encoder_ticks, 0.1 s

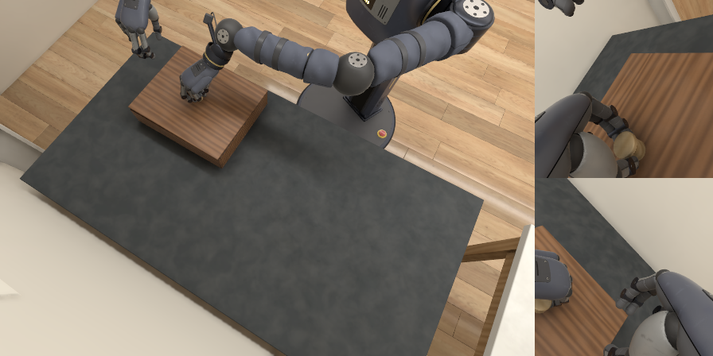R joints 92 21 -53 44 75 -82 -19, 731 -189 244, 0 0 -100, 79 62 0, 44, tips 15 17 124, 24 76 125, 6 76 125, -10 40 66, -21 39 59. L joints 92 -2 -94 58 57 -65 61, 688 -95 101, 10 2 -99, -98 15 -9, 17, tips 14 -30 123, 21 -64 125, 7 -60 125, -10 -43 56, -22 -42 51. Torso joints 562. Base. Camera 813 449 870, -19 -26 -95, -83 56 1
3098,2287,1448,2546,2899,1115,1827,44,15,17,124,24,76,125,6,76,125,-10,40,66,-21,39,59,3100,2020,980,2712,2695,1303,2740,17,14,-30,123,21,-64,125,7,-60,125,-10,-43,56,-22,-42,51,562,0,0,2048

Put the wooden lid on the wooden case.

3097,2288,1448,2548,2899,1115,1828,44,15,18,124,24,76,125,6,76,126,-10,40,65,-21,39,59,3094,2020,979,2712,2689,1307,2743,1,18,-62,109,20,-41,116,6,-48,119,-10,-43,56,-21,-41,52,563,0,0,2048
